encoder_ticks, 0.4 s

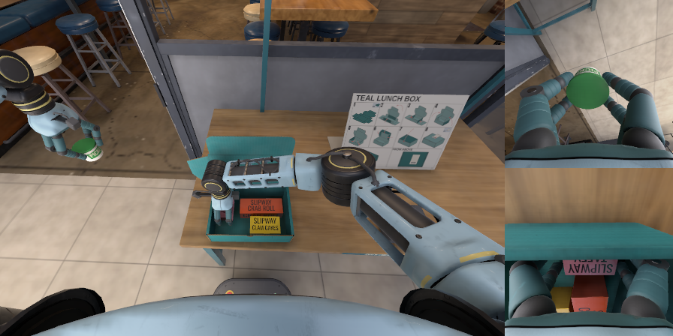R joints 70 -5 -105 72 73 -72 83, 391 97 806, 1 0 -100, 100 -1 1, 86, tips 19 -51 131, 19 51 131, -19 51 131, -19 -50 131. L joints 82 74 -74 82 86 -97 -15, 479 482 1039, 0 0 -100, -93 38 0, 38, tips 19 25 131, 19 -29 131, -19 -28 131, -19 26 131. Torso joints 741. Base. Head 0 54. Camera 127 3 1431, 58 0 -81, 0 -100 0
2840,1993,855,2869,2879,1230,2991,86,19,-51,131,19,51,131,-19,51,131,-19,-50,131,2981,2887,1203,2981,3031,939,1883,38,19,25,131,19,-29,131,-19,-28,131,-19,26,131,741,0,0,2048,2048,2666

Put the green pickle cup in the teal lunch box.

2885,2025,887,2987,2890,1173,3056,86,19,-51,131,19,51,131,-19,51,131,-19,-51,131,2982,2888,1203,2982,3032,938,1883,23,18,18,130,18,-16,129,-20,-14,128,-18,12,127,741,0,0,2048,2049,2666
